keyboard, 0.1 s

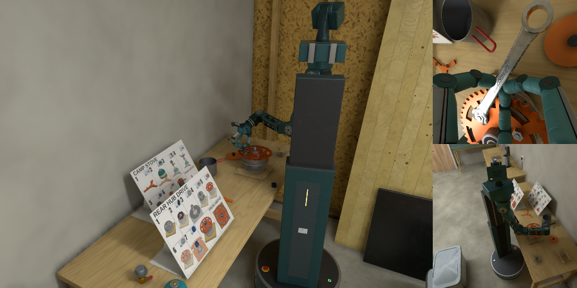R 115 858 1796, -40 88 -24, 76 47 46, 9, tips 0 -24 138, 6 3 135, -7 4 135. Base. Camera 996, -1 42 91, 100 2 0

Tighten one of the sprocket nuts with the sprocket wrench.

> s1 x9
